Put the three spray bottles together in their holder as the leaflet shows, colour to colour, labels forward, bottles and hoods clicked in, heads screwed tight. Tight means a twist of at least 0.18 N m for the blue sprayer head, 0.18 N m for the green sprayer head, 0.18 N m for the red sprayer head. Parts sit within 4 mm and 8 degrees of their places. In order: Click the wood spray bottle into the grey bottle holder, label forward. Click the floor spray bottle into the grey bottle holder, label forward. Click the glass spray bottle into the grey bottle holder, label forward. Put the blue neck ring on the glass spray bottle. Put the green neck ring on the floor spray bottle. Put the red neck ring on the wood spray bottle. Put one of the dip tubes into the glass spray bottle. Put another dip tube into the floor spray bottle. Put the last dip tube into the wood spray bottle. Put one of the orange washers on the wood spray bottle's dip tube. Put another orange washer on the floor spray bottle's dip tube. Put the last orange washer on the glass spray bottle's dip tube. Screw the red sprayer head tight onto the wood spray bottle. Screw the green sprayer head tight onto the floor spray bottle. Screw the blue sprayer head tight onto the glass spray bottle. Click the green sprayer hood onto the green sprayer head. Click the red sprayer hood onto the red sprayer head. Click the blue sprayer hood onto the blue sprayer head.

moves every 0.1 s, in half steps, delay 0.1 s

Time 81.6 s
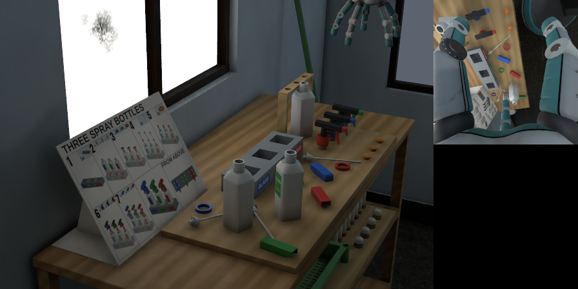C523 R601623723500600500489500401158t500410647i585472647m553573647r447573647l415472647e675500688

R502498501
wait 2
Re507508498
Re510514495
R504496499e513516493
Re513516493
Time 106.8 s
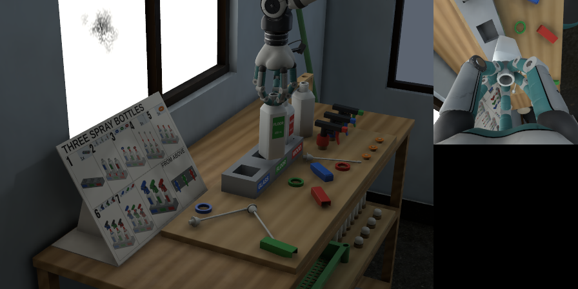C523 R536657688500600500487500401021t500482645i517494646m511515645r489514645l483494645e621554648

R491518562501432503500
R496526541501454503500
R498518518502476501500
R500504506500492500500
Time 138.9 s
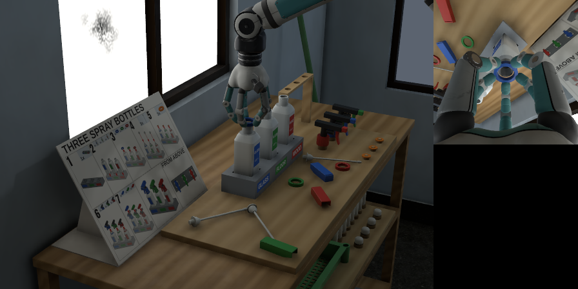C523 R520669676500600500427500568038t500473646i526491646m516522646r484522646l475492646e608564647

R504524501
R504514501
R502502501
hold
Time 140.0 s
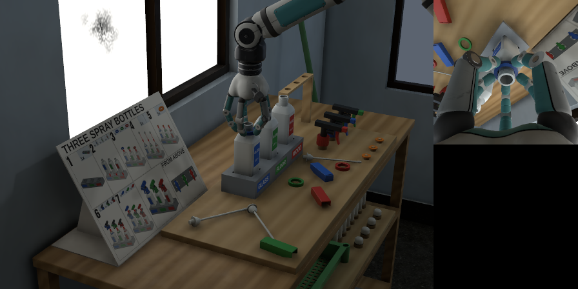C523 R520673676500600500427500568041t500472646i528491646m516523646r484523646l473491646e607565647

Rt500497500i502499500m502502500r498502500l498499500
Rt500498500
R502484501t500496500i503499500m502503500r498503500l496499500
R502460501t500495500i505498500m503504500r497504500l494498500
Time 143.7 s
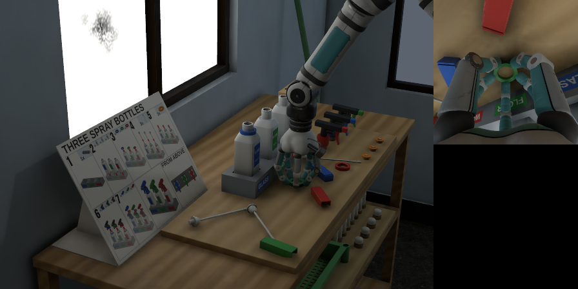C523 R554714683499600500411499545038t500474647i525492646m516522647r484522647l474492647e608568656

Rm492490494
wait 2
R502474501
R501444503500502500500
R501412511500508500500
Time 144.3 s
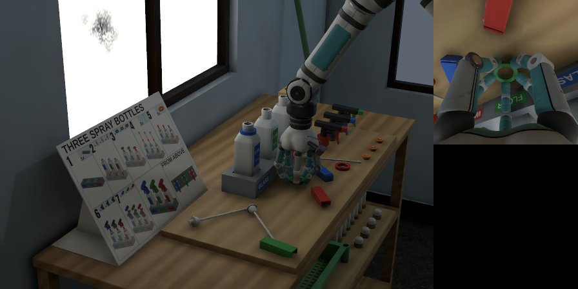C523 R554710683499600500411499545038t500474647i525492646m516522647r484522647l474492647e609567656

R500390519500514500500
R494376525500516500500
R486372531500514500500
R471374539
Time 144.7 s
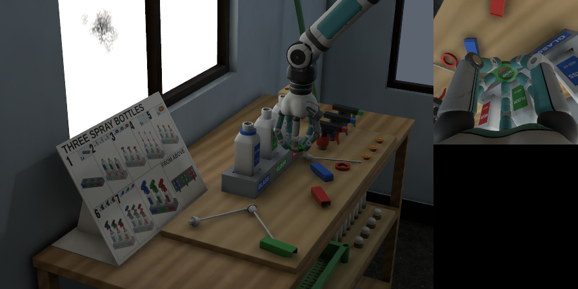C523 R553685687499600501416499554038t500474647i525492646m516522647r484522647l474492647e620556651

R457382545
R438408552501496498500
R424440556501490498500
R436484543498490499500
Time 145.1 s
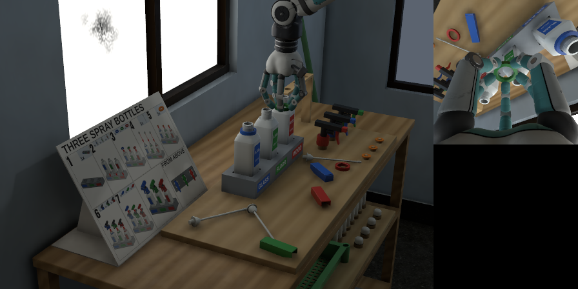C523 R541662697500600501415499553037t500474647i525492646m516522647r484522647l474492647e623554651

R460514527499494502500
R484516512
R499504504500498500500
hold
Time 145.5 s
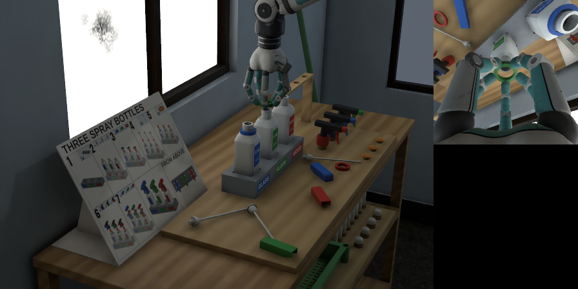C523 R533664703500600500413500550037t500474647i525492646m516522647r484522647l474492647e616561656

R502500501
hold
hold
hold
R501498498
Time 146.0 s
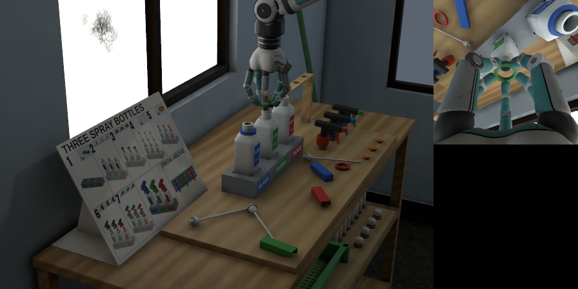C523 R533664703500600500413500549037t500474647i525492646m516522647r484522647l474492647e615561656

hold
hold
hold
R506510502501500503500
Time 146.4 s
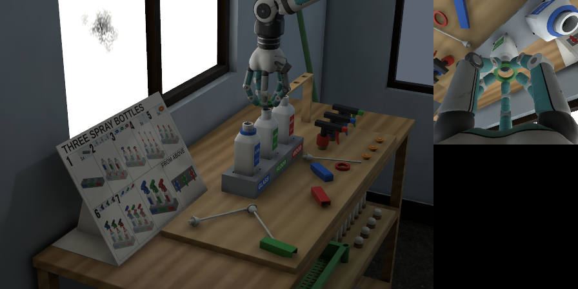C523 R533664702500600500413500549037t500474647i525492646m516522647r484522647l474492647e615561656

R506522500503500503500
R504526499
R503526499
R502526501
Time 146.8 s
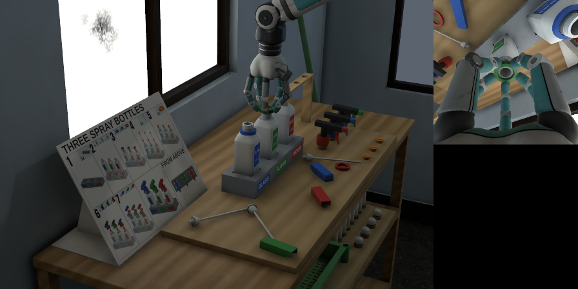C523 R533669702499600501413498549037t500474647i525492646m516522647r484522647l474492647e614562656

R504524501
R504514501i491504496m491490495l512502495
hold
hold
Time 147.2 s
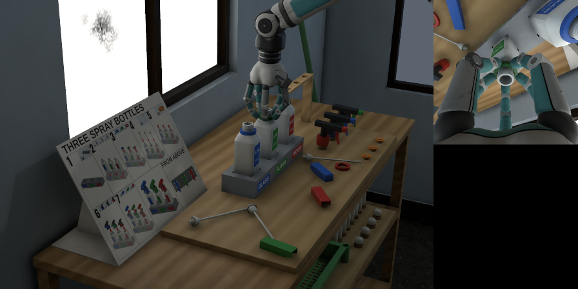C523 R533673702499600501413498549038t500474647i525492646m516522647r484522647l474492647e613563657

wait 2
Rt500504498i495502498m496495497r504495497l506502497
Rt500501500i499500500m500499500r500499500l501500500
Rt500499500i501500500m500501500r500501500l499500500
Ri501500500m500501500
Rt500499500m500501500r500501500
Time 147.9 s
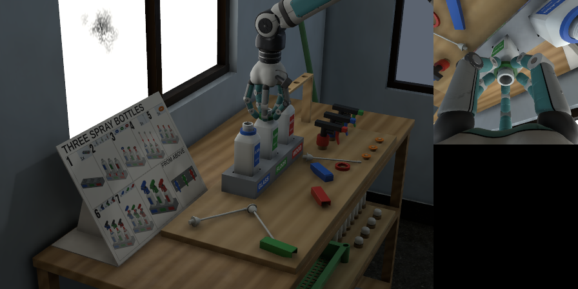C523 R533673702499600501413498549041t500473647i526492647m517523648r483523647l473491647e613563657

Rt500499500i501500500m501501500l499499500
Rt500495499i505498499m503504499r497504499l496498499
Rl495498499
Ri503498500m502502499r498502499l497499500
Rt500499500l499500500
R502484501t500497500i504499500m502502500r498502500l498500500
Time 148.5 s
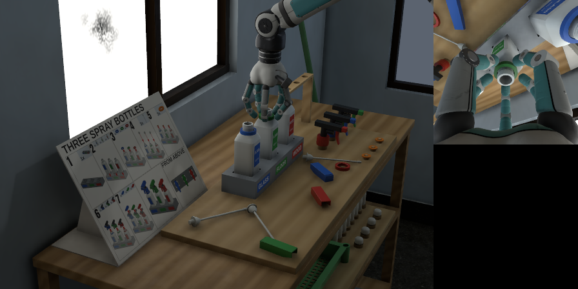C523 R533673702499600501413498549050t500468646i530490646m519527647r480526646l468489646e613563657

R502462501t500496500i504499500r498503500l497499500
R509444499
R522438496m501501500
R552458493
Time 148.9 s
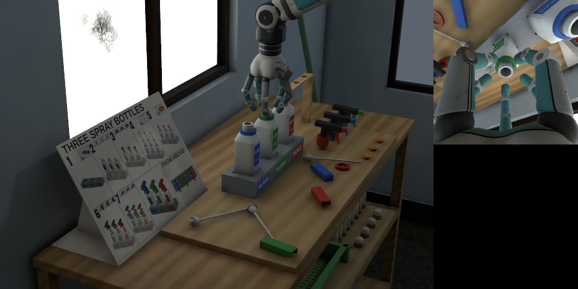C523 R534666702499600501413498549056t500464646i534489646m521529647r479529646l466489647e616561656

R591496489498500499500
R610534488496504499500
R609564494496510499500
R599584499499514497500
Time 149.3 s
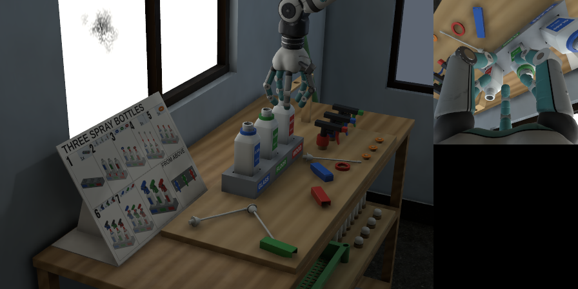C523 R551664700499600500414499550057t500464646i534489646m521529647r478529646l465489647e627552652

R592592501499516497500
R592592501499518497500
R592592501498518499500
R588592500496518499500
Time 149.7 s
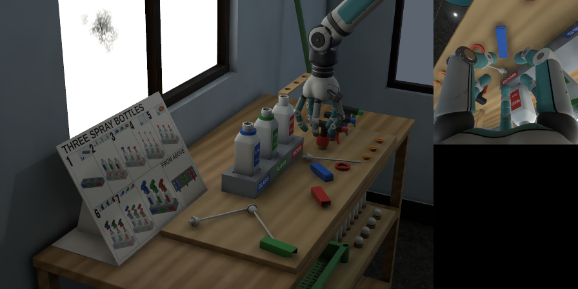C523 R572685700500600499420501561057t500464646i535489646m521529647r478529646l465489647e630551655

R582592500496518499500
R563582501498516499500
R539564502498510499500
R519540500
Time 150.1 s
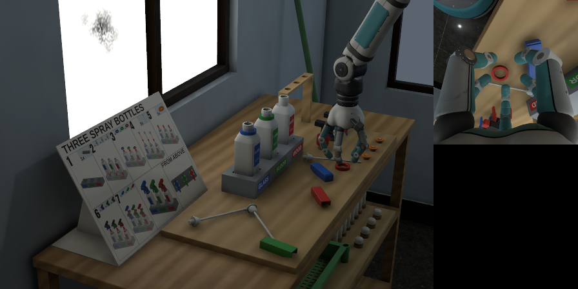C523 R589705700500600496429503571057t500464646i535489646m521529647r478529646l465489647e629556664

R506516500
hold
hold
hold
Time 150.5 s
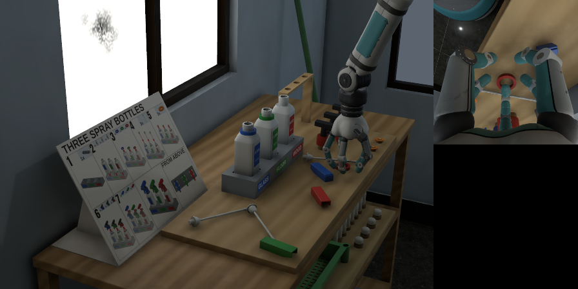C523 R591710700500600496430503572057t500464646i535489646m521529647r478529646l465489647e627559667

hold
R501508498
R502516494
R508512480
R515502465
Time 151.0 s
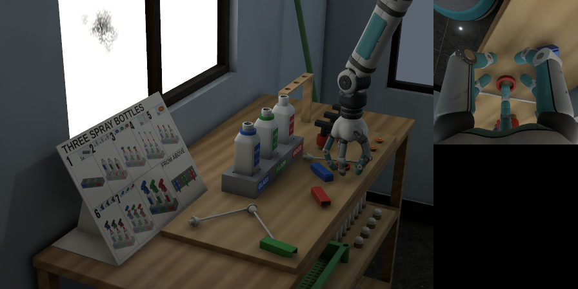C523 R591712699500600496430503572057t500464646i535489646m521529647r478529646l465489647e626560668

R519498458500502500500
R518498462
R511498478
R504498493
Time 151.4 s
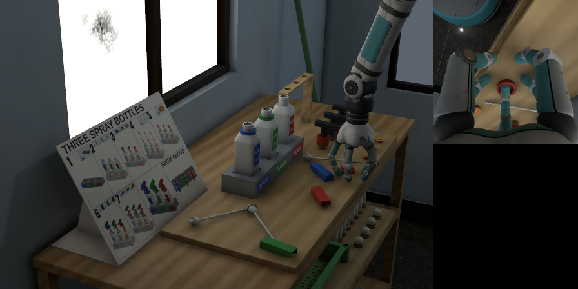C523 R594713691500600496431503572057t500464646i535489646m521529647r478529646l465489647e626558665

hold
hold
R501488503
R499478510501502498500
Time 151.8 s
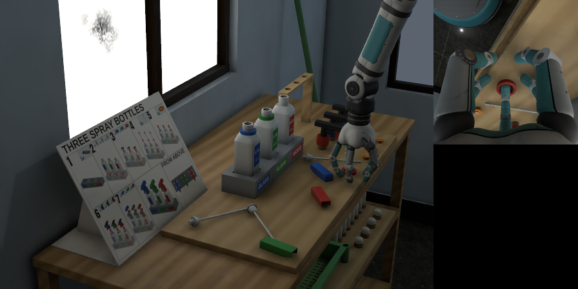C523 R595712690500600496431503572057t500464646i535489646m521529647r478529646l465489647e626558664

R498480527503506499500
R495488542504510501500
R495492544506510502500
R495494536506508500500
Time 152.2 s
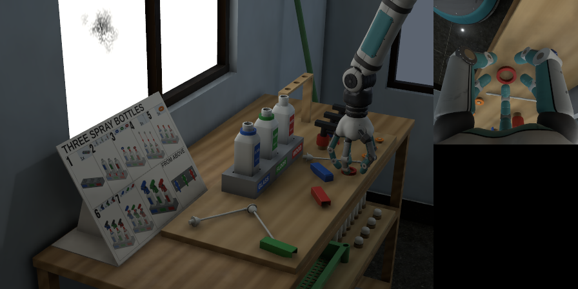C523 R594709697500600498435502576057t500464646i535489646m521529647r478529646l465489647e628557664

R495496522504506501500
R500498506
R502498501500500500500
hold
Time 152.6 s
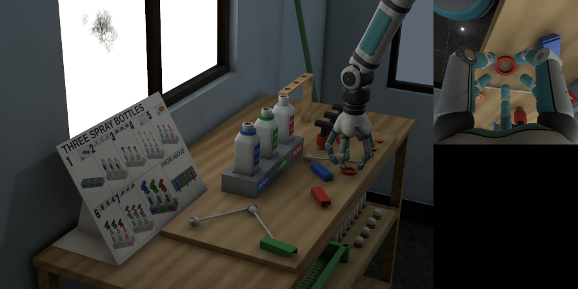C523 R593708701500600500438500578057t500464646i535489646m521529647r478529646l465489647e628557666

hold
R503510499
R503520499
R502524501
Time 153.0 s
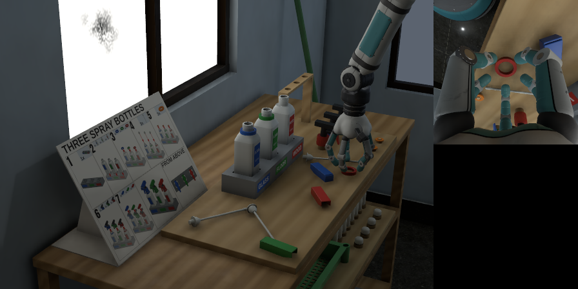C523 R593710701500600500437500578057t500464646i535489646m521529647r478529646l465489647e628558666

R502520501
R502510501
R503502499
hold
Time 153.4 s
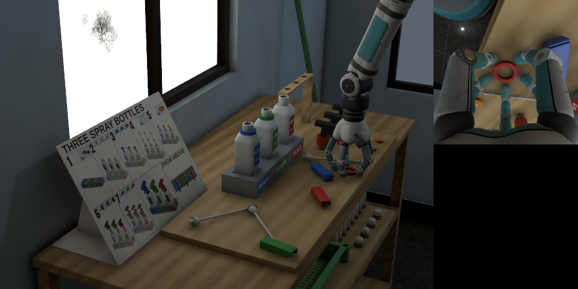C523 R593714701500600500437500578057t500464646i535489646m521529647r478529646l465489647e626560668

Rt500501500i499500500m499499500r501499500l501501500
Rt500504500i496501500m497496500r503496500l505502500
Rt500508500i492502500m495493500r505494500l508503500
Rt500510500i490503500m493491500r506492500l510503500
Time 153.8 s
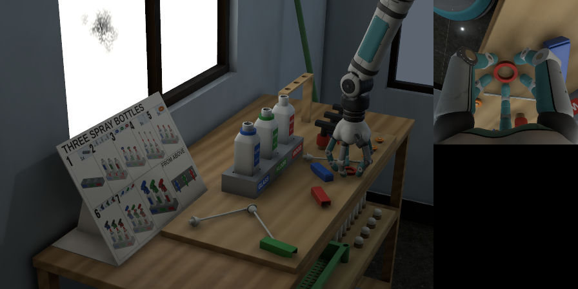C523 R593714701500600500437500578052t500466646i533490646m520527647r480527646l468490647e626560668

Rt500511500i489504500m493490500r507491500l511504500
Rt500501500i498501499m498498499r502498499l503501499
R503502499t500503498i496501497m496495496r503496497l506502496
Rt500506496i491503495m493491494r506492494l510503494
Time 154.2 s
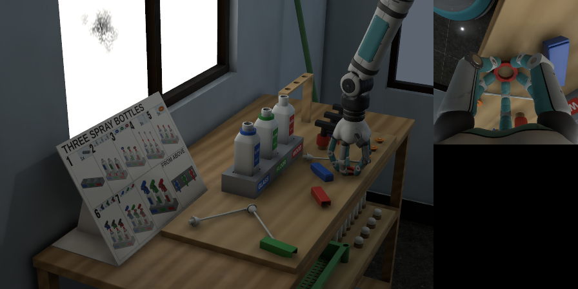C523 R593713701500600500437500578040t500472647i526492647m516523647r484522647l474492647e626560668

Ri491503496
Rm494492496r505493496
Ri493503497
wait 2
R497476501
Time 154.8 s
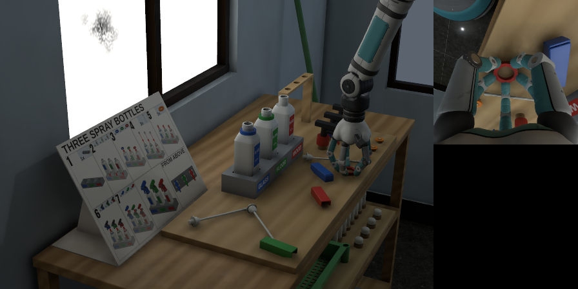C523 R593714701500600500437500578038t500473646i525492646m516522646r484522646l474492646e626560668

R492448506500498500500
R472426516500494500500
R450412526500492500500
R433404534500492500500
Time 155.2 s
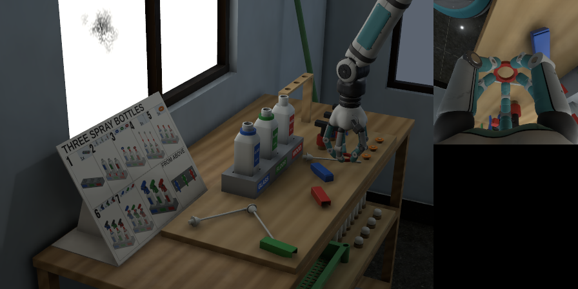C523 R588702704500600500435500576038t500473646i525492646m516522646r484522646l474492646e629556664

R427402538500492500500
R425402540500490500500
R426402538499490502500
R425404540499492502500
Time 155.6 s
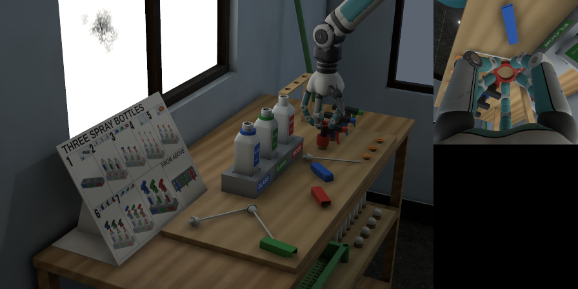C523 R572680712500600500430500571038t500473646i525492646m516522646r484522646l474492646e631553660

R425408546
R420430555500500500500
R421454559500504500500
R441490549500506500500
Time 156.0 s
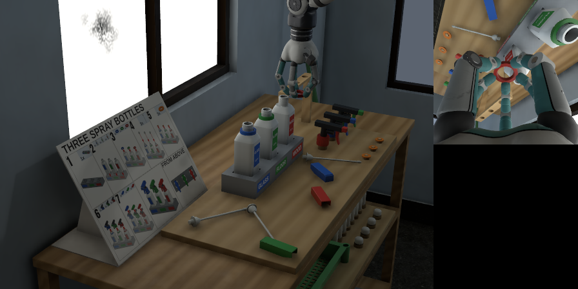C523 R554662723500600500429500570038t500473646i525492646m516522646r484522646l474492646e626556662

R467516532502506501500
R487516515
hold
hold
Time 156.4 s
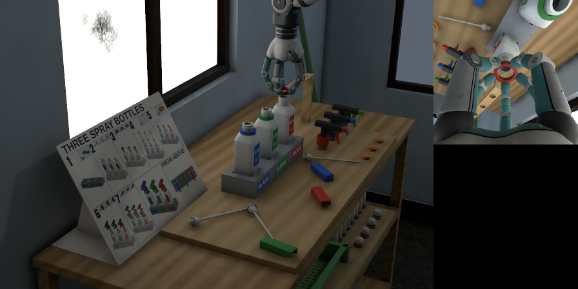C523 R547664729500600500431500572038t500473646i525492646m516522646r484522646l474492646e619564667

hold
Ri492502497m493493496r505494497l509502496
R503504499
R503514499498500499500
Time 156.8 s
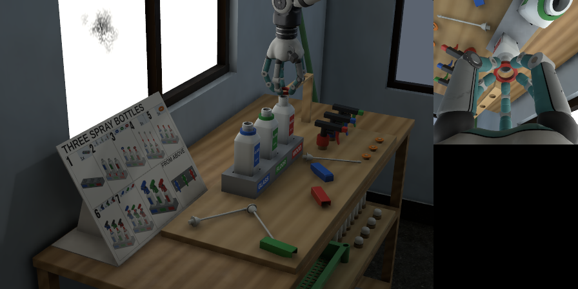C523 R547664729500600500431500572038t500473646i525492646m516522646r484522646l474492646e620564667

R503524499
R502528501
R503526499
R503526499
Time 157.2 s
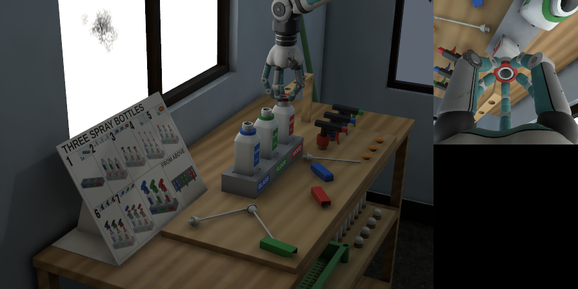C523 R547670729501600499431501572038t500473646i525492646m516522646r484522646l474492646e618566669

R503518499
R502506501
hold
hold
hold
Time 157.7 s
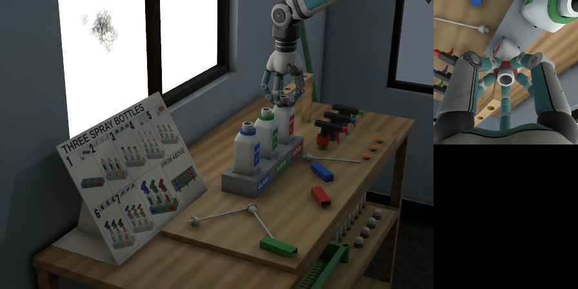C523 R547673729501600499431501572038t500473646i525492646m516522646r484522646l474492646e617567669

Rt500503498i496501498m497496498r502497498l505501498
Rt500499500i499500500m500499500r500499500l501500500
Ri501500500m500501500r500501500l499500500
Ri501500500m500501500r500501500
Rt500499500i501500500m500501500r500501500l499500500
Ri501500500m501501500r499501500
Rt500498500i502499500m502502500r499502500l498499500
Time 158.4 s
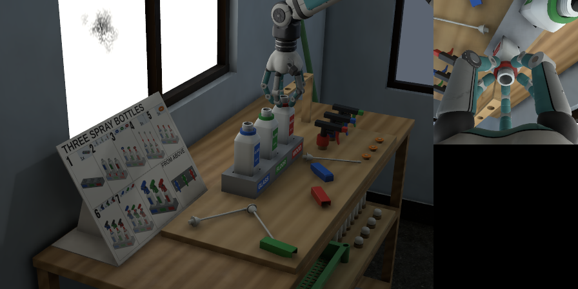C523 R547673729500600500431501572042t500471646i527491646m517523646r483523646l473491646e617567669

Rm501502500
Rt500498500i503499500m501502500l498499500
Rr499501500
R503486499t500496500i504499500m502503500r498503500l496499500
R503462499t500495500i505499500m503504500r497504500l495499500
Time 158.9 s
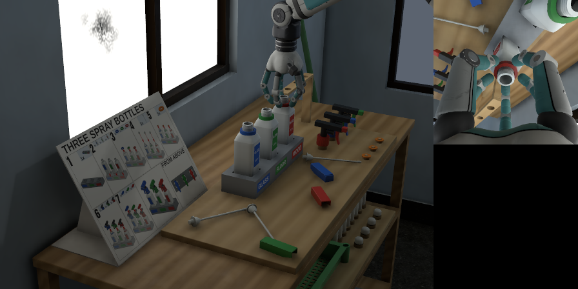C523 R547673729500600500431501572047t500469646i530490646m518526647r482525646l470490646e617567669

R498444493t500500501i500501500m500499500r500500501l501500500
R491438482500496500500t500505499i494502498m496494498r504495498l507502498
R471448458500488500500t500501500i499500500m499499500r500500501l501500500
R448470425500480500500t500502500i498500500m499498500r501499500l502501500
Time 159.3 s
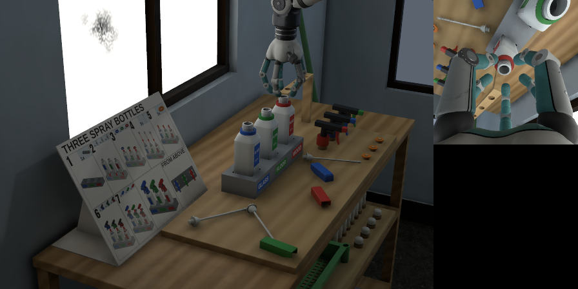C523 R545661726500600500429500571046t500469646i529491645m518525646r482525646l471491646e619563665

R430488401500476500500t500501500m499499500r501499500l501500500
R426496393500474500500t500505498i494502498m496495498r504494497l507502498
R426498393500474500500t500501500i499500500m500500501r501499500l500500501
R428500394498474499500t500501500i499501500m499499500r501498500l501501500
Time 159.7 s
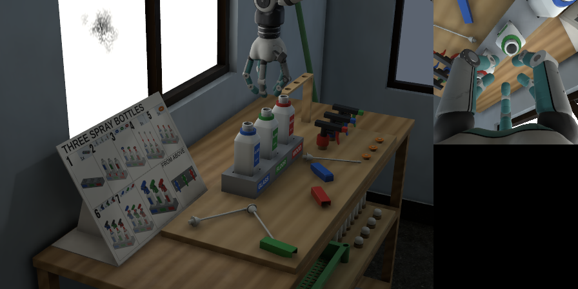C523 R532659708501600500419500558043t500470646i528491646m517523646r483524645l473491646e614563658

R430504395498474499500t500498501i502499501m501502501r498502501l497499501
R428508394500474500500t500499501i501500501r499501501
R430516395500474500500
R436528396498476499500
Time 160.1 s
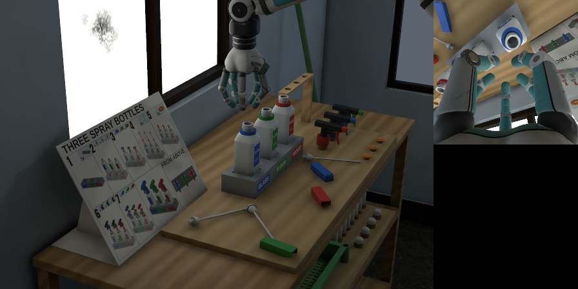C523 R515660684502600500409501541043t500470646i528491646m517524646r483523646l472491646e606567650

R443544399499480502500
R451558401499482502500
R457566403499482502500
R461572404499484504500
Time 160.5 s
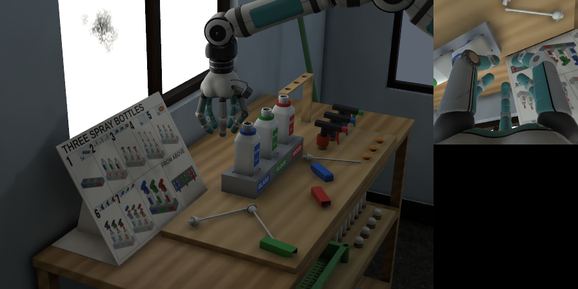C523 R501670661502600501403502525044t500470647i528491646m517524646r482524647l472491646e596576641

R463576405499486504500
R464578407499486502500
R465578410499486502500
R468578415499488502500
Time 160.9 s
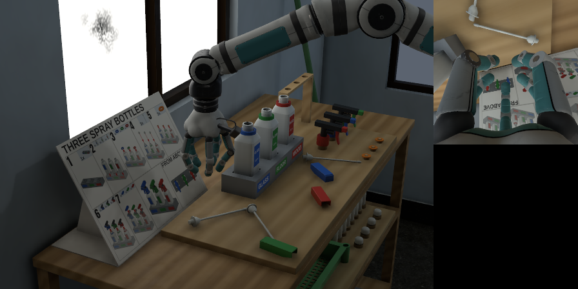C523 R492687639501600501401501514044t500470647i528491646m517524646r482524647l471491646e587589632

R475570432497490501500
R486556458497494501500
R495534482499496502500
R500512494
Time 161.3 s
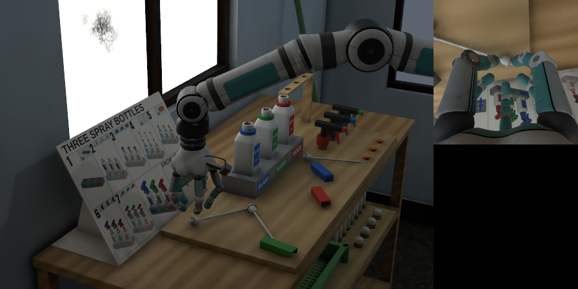C523 R486703624501600500400501506044t500470647i528491646m517524646r482524647l471491646e581605626

R503500499499500502500
hold
hold
hold
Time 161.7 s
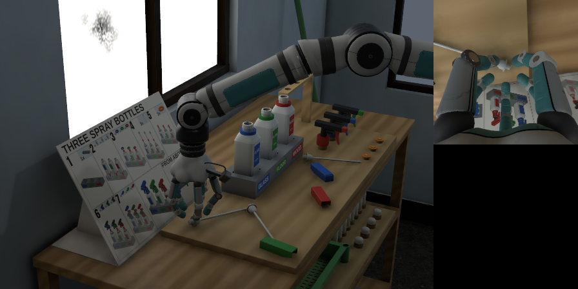C523 R485705623500600500400500505044t500470647i528491646m517524646r482524647l471491646e581606625

R501496503
R501494503
hold
R504496501
hold
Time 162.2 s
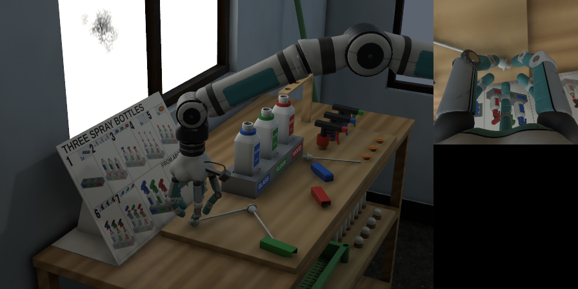C523 R485705624500600500400500505044t500470647i528491646m517524646r482524647l471491646e581606625

hold
R504514501
R506530502
R506534502
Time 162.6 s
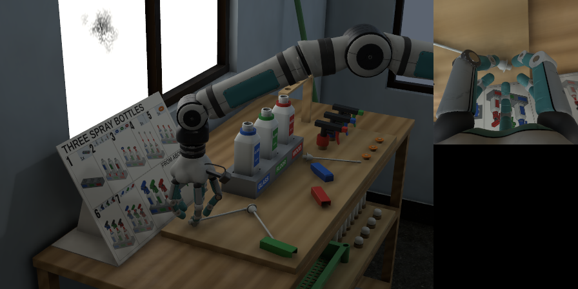C523 R486707624500600500400500505044t500470647i528491646m517524646r482524647l471491646e581606625

R504530501
R504516501
hold
hold
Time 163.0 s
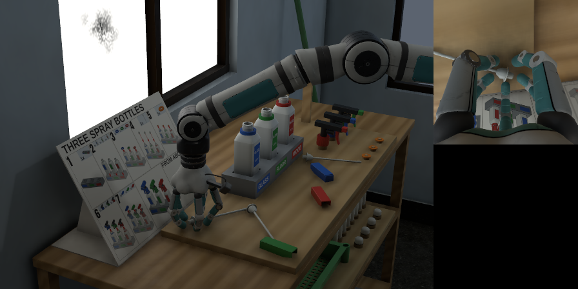C523 R486713624500600500400500505044t500470647i528491646m517524646r482524647l471491646e580610625

Rt500502500i499500500m500499500r501499500l501500500
Rt500506500i496501500m498496500r503496500l504501500
Rt500509500i492502500m496494500r505493500l507503500
Rt500510500i490503500m494492500r506491500l510503500
Rt500511500i489504500m493491500r507491500l511504500
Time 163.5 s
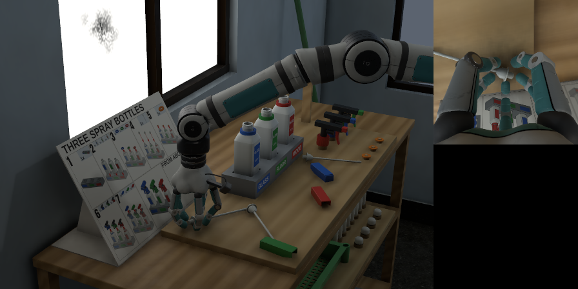C523 R486713624500600500400500505035t500475647i525492646m515521646r485521647l475492646e580610625

Rt500506500i495502500m497496500r503496500l507502500
Rt500500499m500500499r500500499l500500499
Rt500505497i495501497m496495497r504494496l506502497
Rt500509495i491503494m493491494r507490493l510503494
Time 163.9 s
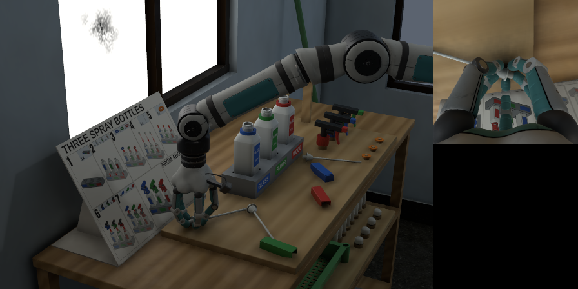C523 R486712624500600500400500505025t500481648i518494647m512517648r488517648l480494648e580610625

Rt500511495i488504493m491488493r509487493l514504493
Ri489503494r508488493
hold
Ri490501495m494489494r501491496
